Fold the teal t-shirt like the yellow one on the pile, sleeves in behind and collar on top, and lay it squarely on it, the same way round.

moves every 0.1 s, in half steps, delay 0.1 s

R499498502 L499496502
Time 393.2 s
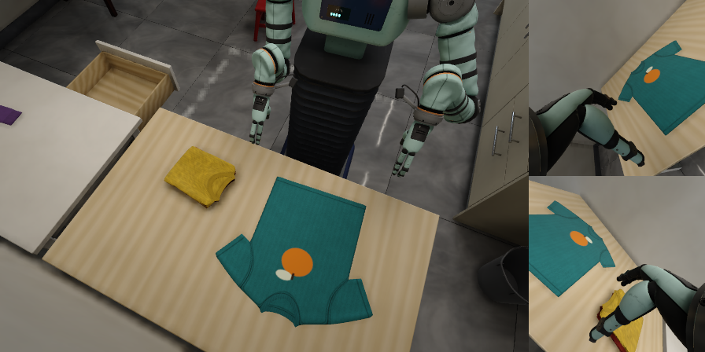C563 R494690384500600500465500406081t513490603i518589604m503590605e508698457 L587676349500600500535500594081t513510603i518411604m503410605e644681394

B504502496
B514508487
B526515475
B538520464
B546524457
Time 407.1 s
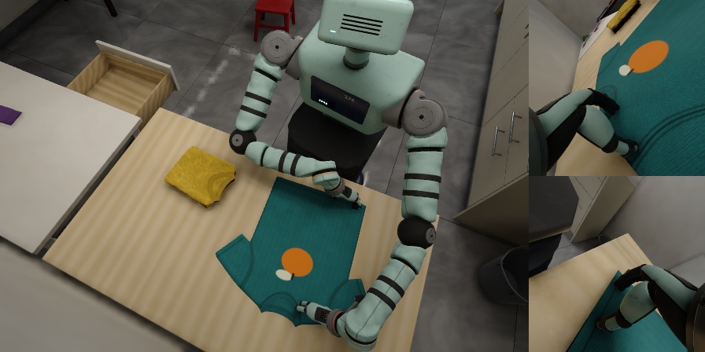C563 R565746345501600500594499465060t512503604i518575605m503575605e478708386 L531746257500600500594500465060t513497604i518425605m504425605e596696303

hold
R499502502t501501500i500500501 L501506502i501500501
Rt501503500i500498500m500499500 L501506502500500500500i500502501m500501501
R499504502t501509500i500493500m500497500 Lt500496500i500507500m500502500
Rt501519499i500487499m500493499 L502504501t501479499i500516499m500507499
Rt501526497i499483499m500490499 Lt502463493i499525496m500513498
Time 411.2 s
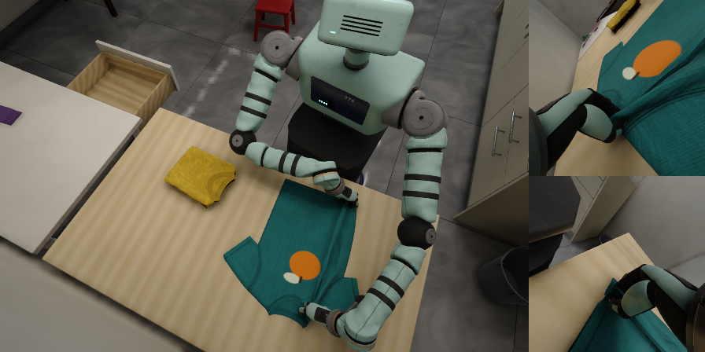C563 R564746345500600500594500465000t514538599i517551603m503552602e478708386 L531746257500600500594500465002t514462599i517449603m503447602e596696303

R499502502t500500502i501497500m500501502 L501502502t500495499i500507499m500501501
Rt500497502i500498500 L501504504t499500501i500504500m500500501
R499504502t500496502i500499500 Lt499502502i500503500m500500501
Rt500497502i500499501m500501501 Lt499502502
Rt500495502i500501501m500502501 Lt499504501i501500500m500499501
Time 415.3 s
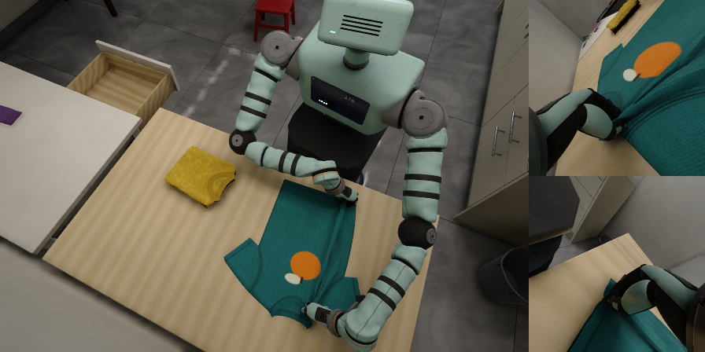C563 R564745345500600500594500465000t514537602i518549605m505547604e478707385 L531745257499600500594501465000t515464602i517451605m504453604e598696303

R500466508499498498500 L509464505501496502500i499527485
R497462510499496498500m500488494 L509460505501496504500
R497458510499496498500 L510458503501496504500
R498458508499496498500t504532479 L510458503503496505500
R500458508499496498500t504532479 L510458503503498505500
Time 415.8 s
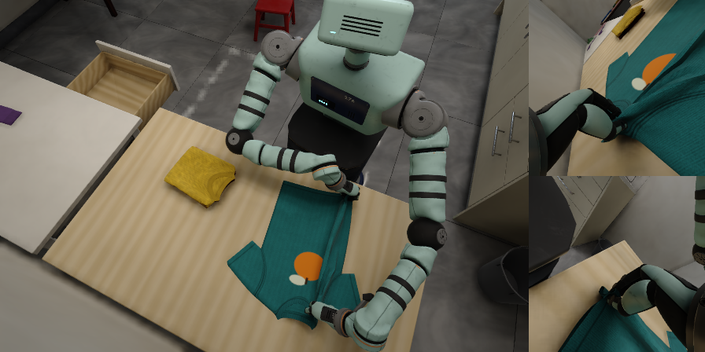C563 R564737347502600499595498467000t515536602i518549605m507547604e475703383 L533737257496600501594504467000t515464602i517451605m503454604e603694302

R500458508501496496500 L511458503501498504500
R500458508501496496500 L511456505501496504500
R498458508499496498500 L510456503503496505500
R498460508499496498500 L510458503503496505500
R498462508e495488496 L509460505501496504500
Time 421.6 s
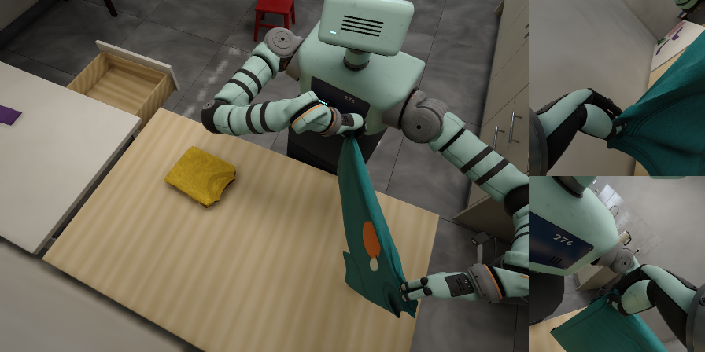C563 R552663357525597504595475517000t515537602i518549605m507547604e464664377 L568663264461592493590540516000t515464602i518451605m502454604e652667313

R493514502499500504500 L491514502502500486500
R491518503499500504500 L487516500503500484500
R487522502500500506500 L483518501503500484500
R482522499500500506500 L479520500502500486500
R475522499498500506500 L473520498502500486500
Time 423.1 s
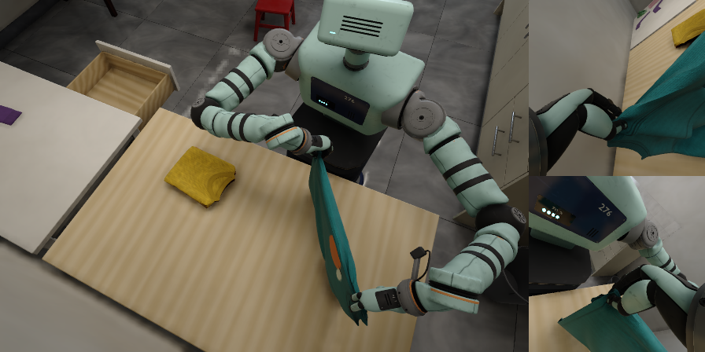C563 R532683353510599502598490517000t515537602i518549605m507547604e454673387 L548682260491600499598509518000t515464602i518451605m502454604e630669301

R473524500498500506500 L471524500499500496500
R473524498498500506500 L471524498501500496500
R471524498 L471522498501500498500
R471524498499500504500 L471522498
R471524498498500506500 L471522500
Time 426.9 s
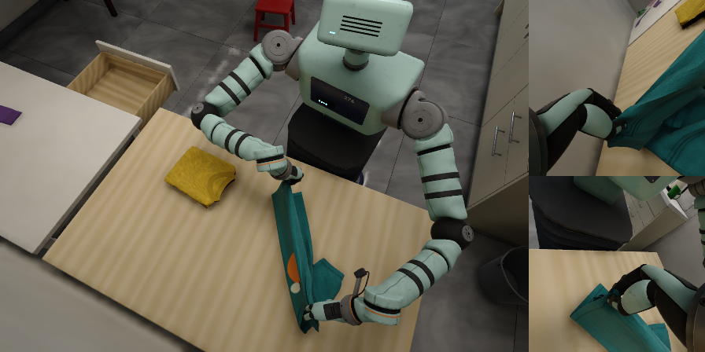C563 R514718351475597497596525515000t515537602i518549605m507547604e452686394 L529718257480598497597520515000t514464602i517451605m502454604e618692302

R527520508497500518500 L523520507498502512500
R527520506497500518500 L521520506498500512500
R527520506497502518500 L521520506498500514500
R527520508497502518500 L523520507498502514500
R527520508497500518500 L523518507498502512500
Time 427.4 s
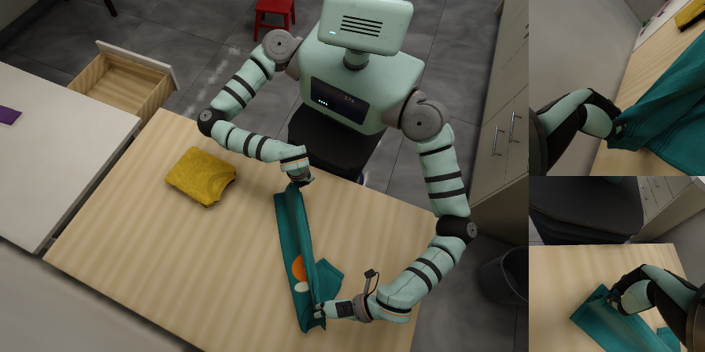C563 R521724352459591495590542513000t515537602i518549605m507547604e458684386 L535724258468595496594532513000t514464602i517451605m502454604e625699308

R527518508497500518500 L523518507498500512500
R527518508497502518500 L523520507498500512500
R527518508497502518500 L523518507498502514500
R527520508497500516500e537502474 L523518507498502514500
R527518506497500516500e538504476 L524518505498500514500
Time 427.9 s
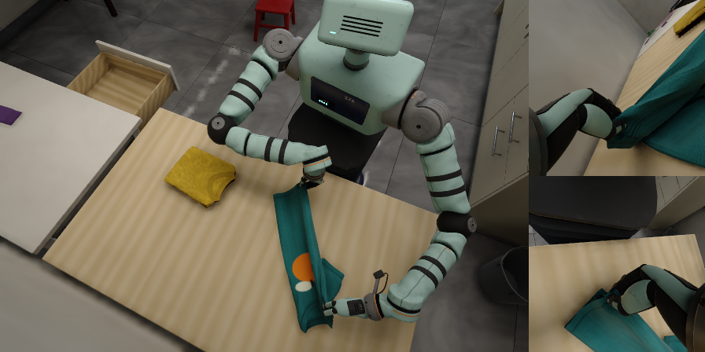C563 R528730353444582493582557511000t515537602i518549605m507547604e467682378 L541730259457590495589544512000t514464602i517451605m502454604e631707314

R527518506497502516500 L524518505498500512500
R529516509498502514500 L525516507497502510500
R529516509498500512500 L525516507497502510500
R529516509500500508500 L523514507500500508500
R527514508498500506500 L523512507500500506500
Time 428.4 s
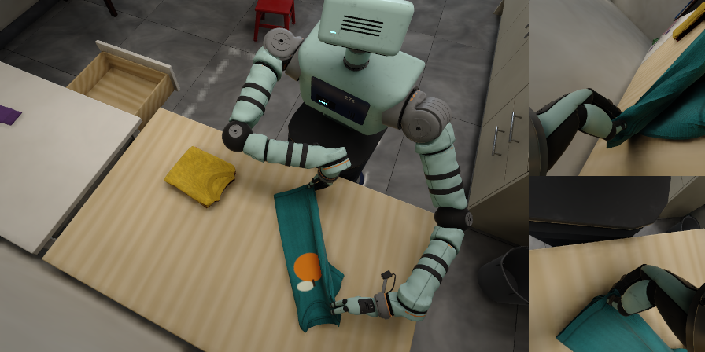C563 R535735354434575492574567509000t515537602i518549605m507547604e477682373 L547735260448585494585552510000t514464602i517451605m502454604e633712319

R527514508499500504500 L525512507499500504500
R529514507499502504500 L527514508499500504500
R529512507499502504500 L527512508499502504500
R529510509 L527510506
R529510509499500502500 L525510506499500502500
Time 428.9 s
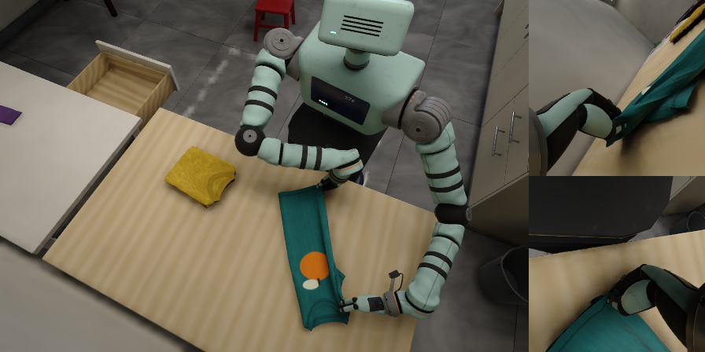C563 R543739355431572492571570508000t515537602i518549605m507547604e486683370 L554739261445583494583555509000t514464602i517451605m502454604e636715324

R527510506 L523508507499500504500
R523508507 L521506506
R521506506499500502500 L519504506
R517504505 L515504505
R515502505 L513502504
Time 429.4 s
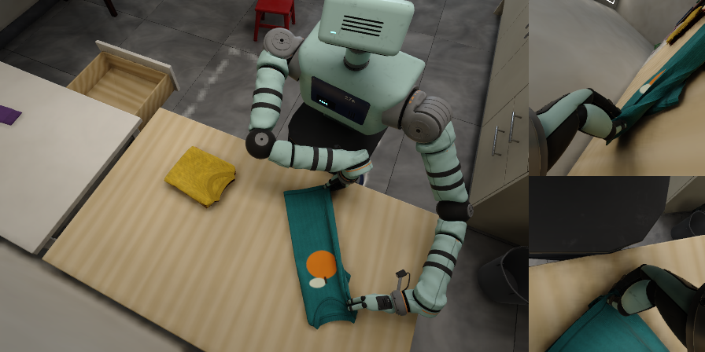C563 R550742357429570493570571508000t515537602i518549605m507547604e494684368 L560742262443582494582557509000t514464602i517451605m502454604e640717328

R511502505e509492497 L511500505
R507500504e508486494 L509498505
Re503492497
R501498502
hold
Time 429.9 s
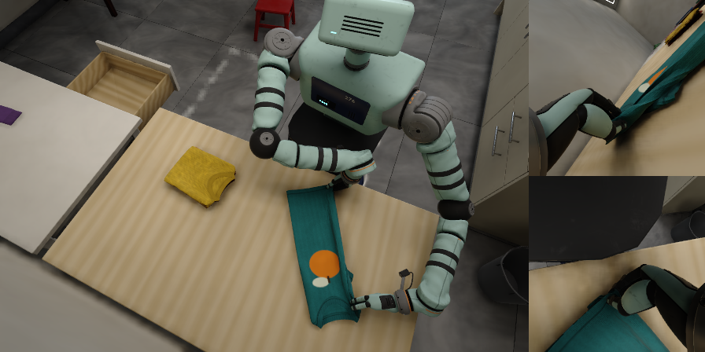C563 R552743357429570492570571508000t515537602i518549605m507547604e496682367 L562742262443582494582557509000t514464602i517451605m502454604e641717328

L499498502
hold
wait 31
R501496504 L501496502499500502500
L505496504
R503496503 L509498505499500502500
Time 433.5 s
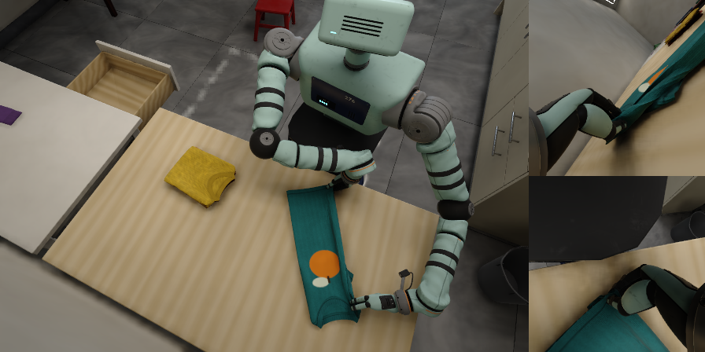C563 R552743357429571492570571508000t515537602i518549605m507547604e497682367 L562743262443582494581558509000t514464602i517451605m502454604e641717329

R505496504 L511496505
R505496504498498499500 L513496504499498502500
R505496504 L513496504499496502500
R507498506500498500500 L513496504
R507498506500496500500 L515496505499498502500
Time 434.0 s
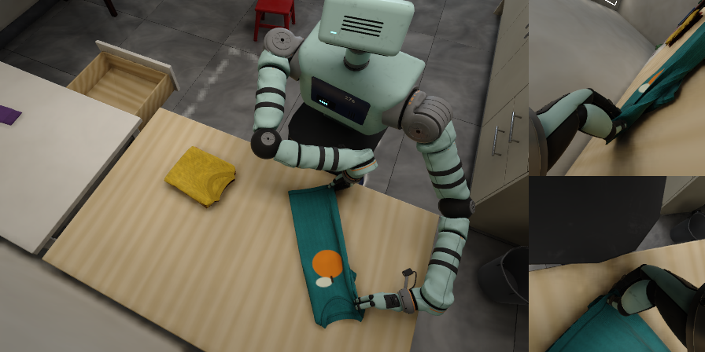C563 R554743357430571491570571508000t515537602i518549605m507547604e498682367 L566743263442581493580559510000t514464602i517451605m502454604e643718331

R507496504 L515496505499498502500
R507496504500498500500 L513496506499498502500
R505496504500498500500 L513496506499498502500
R503498503500498500500 L511496503499498502500
R503498503 L508496502
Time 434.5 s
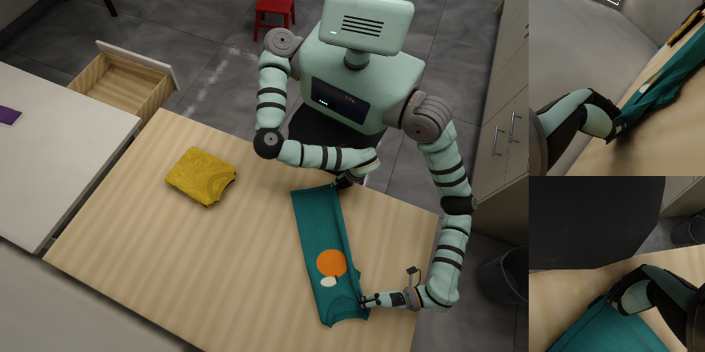C563 R555742358430571490570571510000t515537602i518549605m507547604e499682367 L570743264440580492579560511000t514464602i517451605m502454604e645718333

L505496504500498500500
R501496504 L503496503
hold
hold
hold
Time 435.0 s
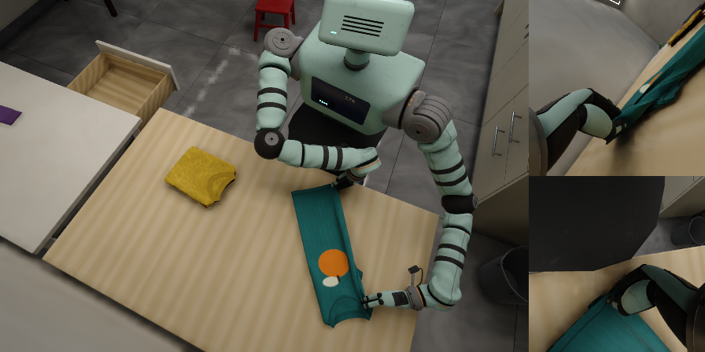C563 R556742358430571490570571510000t515537602i518549605m507547604e500682366 L571743264440580491579560512000t514464602i517451605m502454604e645718334

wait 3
R496494501500498500500 L498492501
R491492502501496498500 L491488502501498498500
R487488500 L487486500
R482484499501500498500e480482498 L484484499499500496500
R478480498501500496500e473470498 L480478498499500496500
R473478498500500494500e466476502 L475474499500500494500
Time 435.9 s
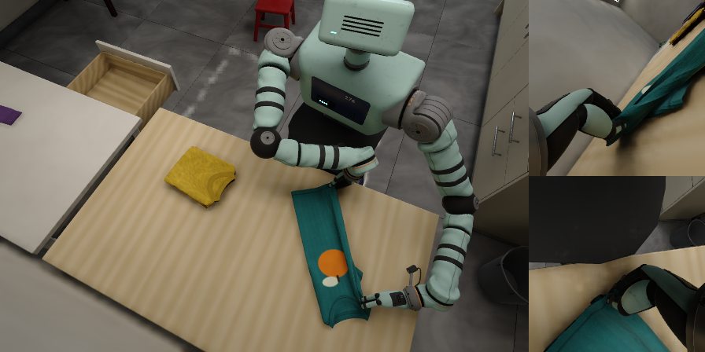C563 R553740357432572489571569512000t515537602i518549605m507547604e495678366 L568740263443581491580558513000t514464602i517451605m502454604e645716332

R471474498500500492500 L471472500500500492500
R470472497503500490500 L471472498502498492500
R468472497503500489500 L471470498501498490500
R468472497502500488500 L471470498502500488500
R468470497502500486500 L471470498502500488500
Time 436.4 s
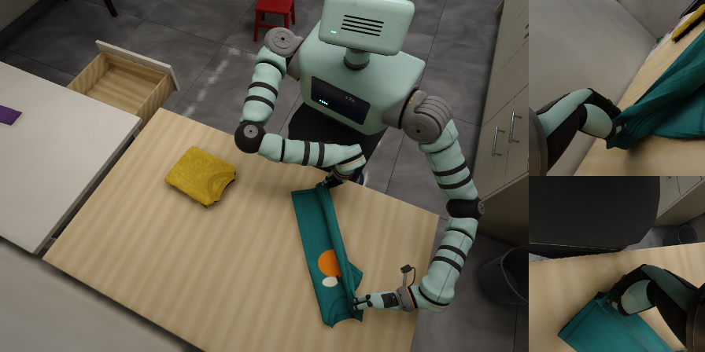C563 R545734356439579490577562513000t515537602i518549605m507547604e482676369 L560734262450586492585551514000t514464602i517451605m502454604e645710325

R469470499503500484500 L471470498502498488500
R469470499503498482500 L471468498502498486500e491460462
R468470497504498480500 L470468497503500484500
R468470497504500480500 L471468498503500484500
R470472497504500480500 L471466498503500484500
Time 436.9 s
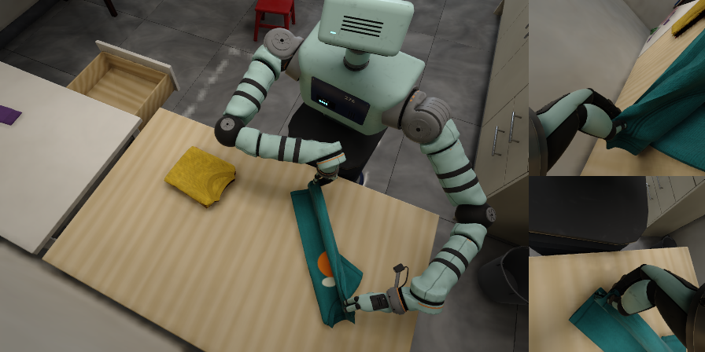C563 R537727354452587491586549515000t515537602i518549605m507547604e470677375 L553727261460592493590540516000t514464602i517451605m502454604e643702317

R471470498504500480500 L471468498503500484500
R470470497504500480500 L471468498503500484500
R467470498504500480500 L470468497503500484500
R469470499504500480500 L470468497501500484500
R471470498504500480500 L471466498501500484500
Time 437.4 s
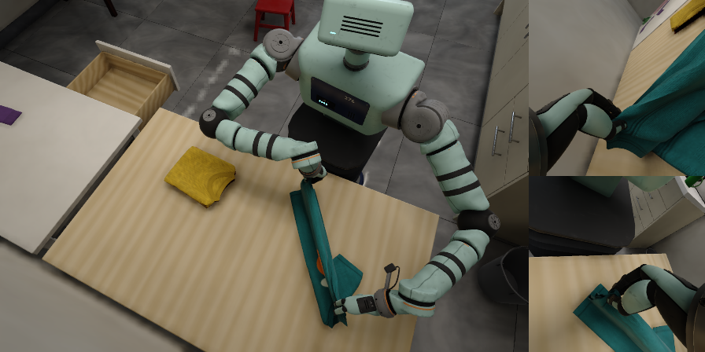C563 R529719353472596495594529517000t515537602i518549605m507547605e457679386 L545719259476597496596524516000t514464602i517451605m502454604e634691307

R473468498504500480500 L475466499502500486500
R475468499503500482500 L477464499502500488500
R478466498503500484500 L479464500502500488500
R482466499502500486500e487504517 L481464501501500490500
R485468502502500488500 L485466500500500492500
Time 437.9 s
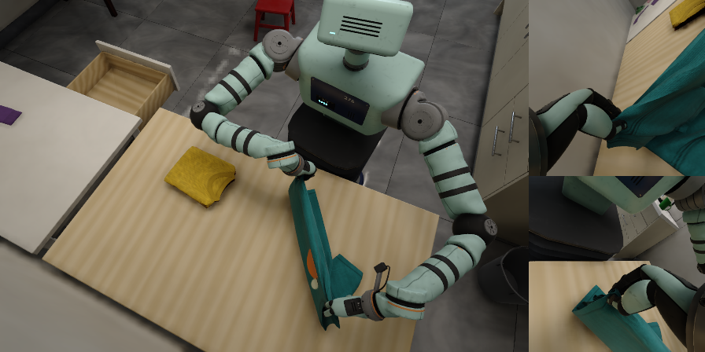C563 R523710352489599498598512518000t515537602i518549605m508547605e451680392 L539711258489599498598511517000t514464602i517451605m502454604e625683301

R487472502503500490500 L489470501
R491476502502500492500 L491474502501500496500
R494480500 L493480502
R496486501501500496500m497487493 L495484503
R497492503 L499490502
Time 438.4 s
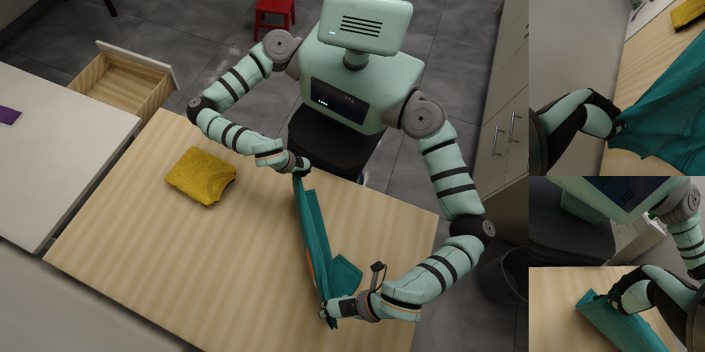C563 R520705351496600499598504518000t515537602i518549605m508547605e449678393 L536705258493600499598507517000t514464602i517451605m502454604e621679300

L499494502
hold
R501496502
hold
hold
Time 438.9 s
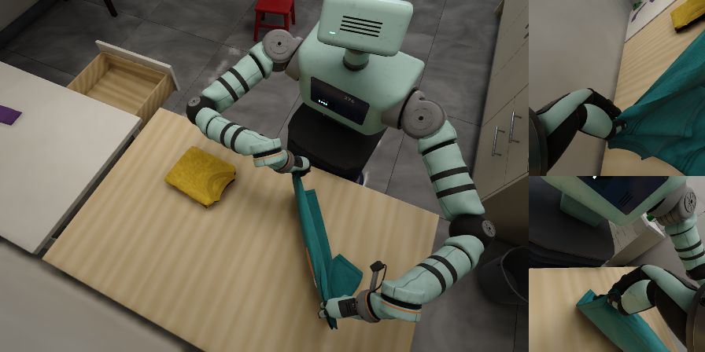C563 R520704351497600500598503518000t515537602i518549605m508547605e449678394 L536704258493600499598507517000t514464602i517451605m502454604e621679300

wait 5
R501500504498500501500 L503498503
R505504504497502503500 L507502504500498500500
R509506505498500506500 L511506505
R511508505498498506500 L515508505499498502500
R513512506498500508500 L517510505498498506500
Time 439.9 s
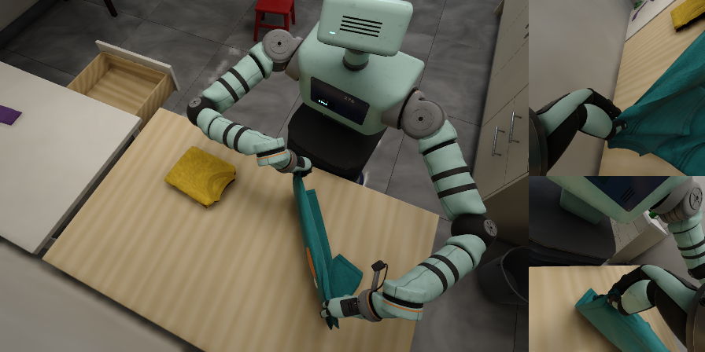C563 R521706352493600498598507518000t515537602i518549605m508547605e450678392 L538706258492600499598508518000t514464602i517451605m502454604e624680301

R517514507497500510500 L519514508498500506500
R521518508498498512500 L523518507498500506500
R521522506498498512500 L527520506498498508500
R523522507496498513500 L527522508499498510500
R523522507495498515500 L527522508499498510500
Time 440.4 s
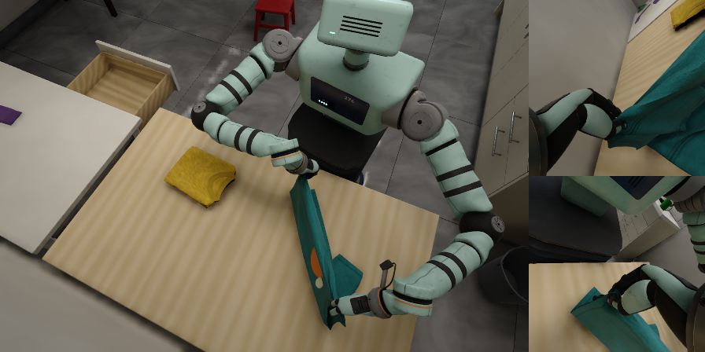C563 R527712353482598496597518518000t515537602i518549605m508547605e454678388 L544712259484599497597516519000t514464602i517451605m502454604e633685305

R523522507497500516500 L527520508497498510500
R523522507497500516500 L527522508497500510500
R523522507495498515500 L527522508497500511500
R523522507495498515500 L527522506498498512500
R525522507497500518500 L527522508498498512500
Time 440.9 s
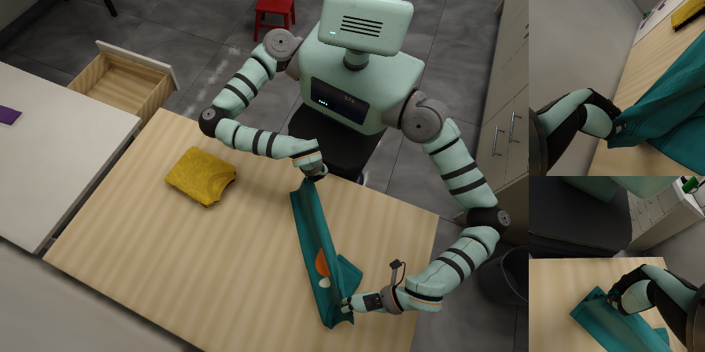C563 R533719353467594493592534519000t515537602i518549605m508547605e461677381 L552719261474596494594526520000t514464602i517451605m502454604e642690311

R525522507497500518500 L527522508497500511500
R525522507495500515500 L525522506497500511500
R525524507495500515500e538504476 L525522506498500512500
R525524507497500518500e543502475 L525522507498500514500
R525522507496500520500 L525522507496500513500
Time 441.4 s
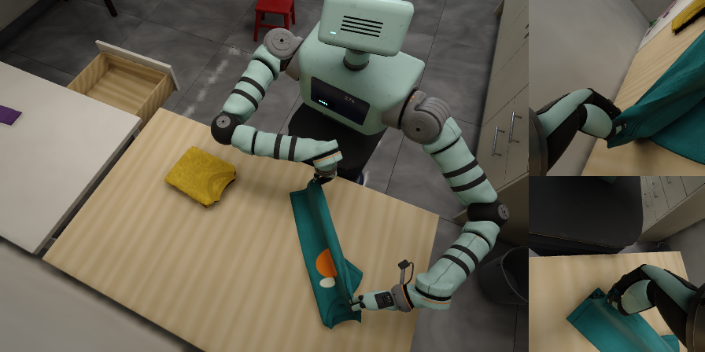C563 R539726355452587490585549517000t515537602i518549605m508547605e472676374 L559726262463592492590538519000t514464602i517451605m502454604e648698319

R527522508495500517500 L527522508496500513500
R527524508495500517500 L527522508498498514500
R527522506497500518500 L525522507498500514500
R527520506498500514500 L525520507497500511500
R527520508497500511500 L525520506497500510500
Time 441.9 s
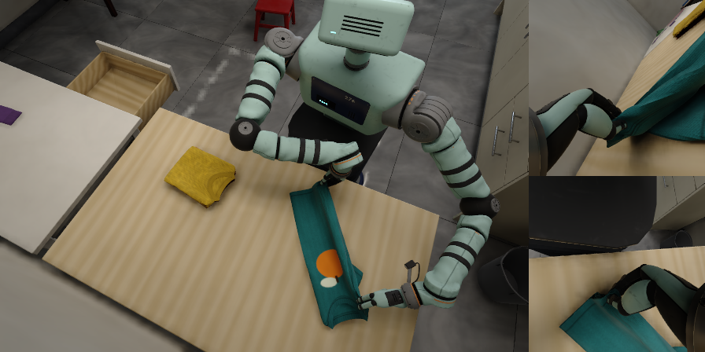C563 R546733356438577487576563515000t515537602i518549605m508547605e486674368 L566732263451587490585550518000t514464602i517451605m502454604e651707328

R527520508497500510500 L525520507497500510500
R527518508498500506500 L527518508498500508500
R527518508498500506500 L527516506498500508500
R529518509498500506500 L527516508498500508500
R529516509499500504500 L527516508498500506500
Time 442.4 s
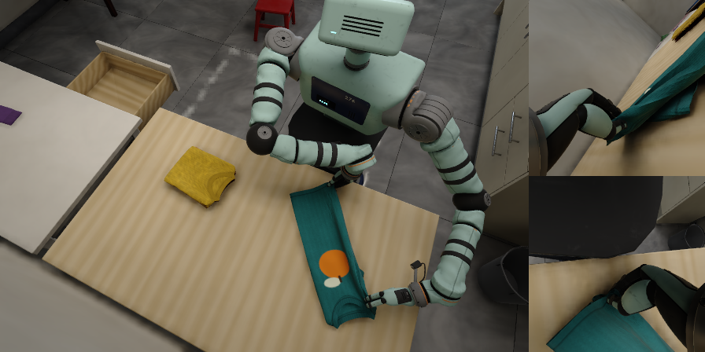C563 R553738357433573486571569514000t515537602i518549605m508547605e495675366 L572737264445583488581556517000t514464602i517451605m502454604e651713333

R527512506499500504500 L525514506501500504500
R523512507 L521510506499502504500
R519510506 L517508505
R515506505498500499500e516516503 L513506504499500502500
R513504506e511520503 L511502505
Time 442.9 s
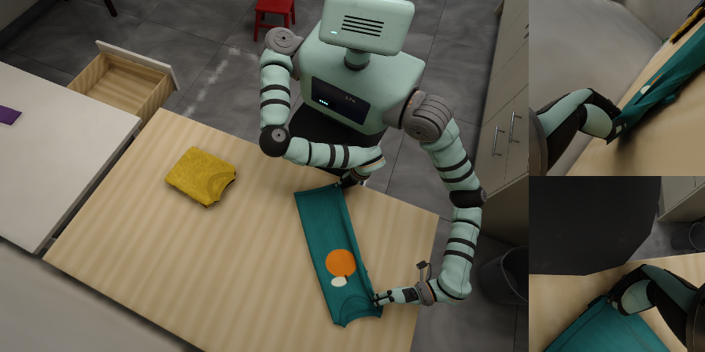C563 R560742358431571486569571514000t515537602i518549605m508547605e504678365 L579742265442580488579560516000t514464602i517451605m502454604e652716338

R509502505e507518504 L507500504
Re504512501 L503498503
hold
hold
L499496502
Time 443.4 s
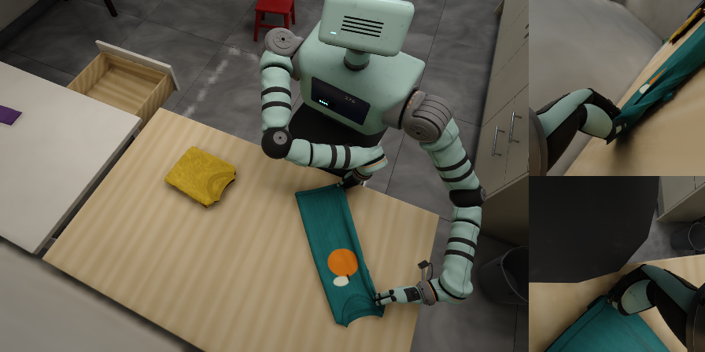C563 R561743358431571486570571513000t515537602i518549605m508547605e505680365 L580742266442580488579560516000t514464602i517451605m502454604e652717339

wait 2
Lt504467479
R501496504501500502500t503527484i498478489m497489494 L502496501499500502500t503472483i499524488m502509495
R503496505t500510495i499491496m497496497 Lt500489495i500511495m501501498
Rt498495501i499499500m497502500 Lt499504501i500502499m500498501
R503498505t498485502i500508500m498510500 L503496503t498514502i500493500m500492501
R503498505t499489503i500503501m498505501 L503496503t498510502i500497500m500496501
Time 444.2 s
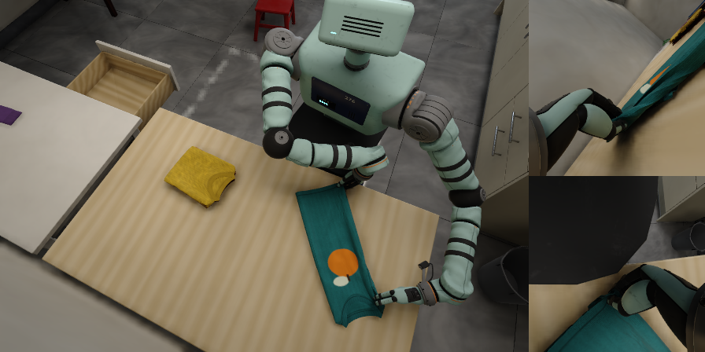C563 R561743359430570486569571514000t514536602i518549605m505548604e506680365 L580743265441580488578560516001t515465603i518451605m503451605e652717339

R503496503t499487502i500508501m499508501 L503496503t498513501i500492500m500493500
R505496504501500498500t500496500i500502500m500502500 L505496504t499503500i500498500m500498500
R507496504t500494500i500506500m500506500 L507496504t500506500i500494500m500494500
R508496502501500496500t501500500i500500499m500501500 L509496505501500498500t500501500i500498500m500498500
R510494503500500494500t500496500i500505500m500505500 L511494505501500496500t500505500i500495500m500495500
